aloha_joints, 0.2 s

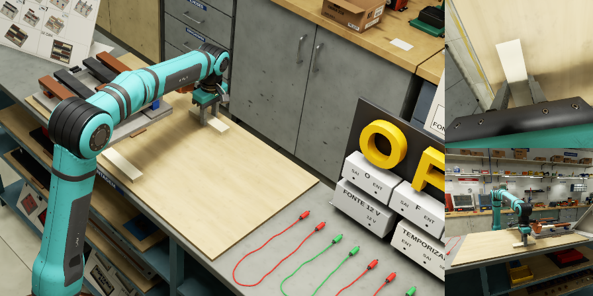R joints -16 13 92 0 76 -78, 753 205 890, 0 0 -100, -100 -8 0, 37. Camera -250 -962 2119, 51 55 -66, 77 -64 5
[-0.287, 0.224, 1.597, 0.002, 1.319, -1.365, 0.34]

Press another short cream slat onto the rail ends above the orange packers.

[-0.294, 0.205, 1.552, 0.002, 1.383, -1.358, 0.25]
